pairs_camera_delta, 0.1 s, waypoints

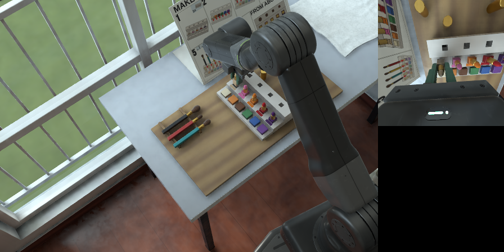R 156 -157 1403, 11 46 88, 61 67 -42, 19. Base. Camera 1251, -10 -47 -88

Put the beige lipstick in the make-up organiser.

position x=+0 y=+3 z=+1 grip=-19 | base forward=+0 left=+0 turn_left=+0.0
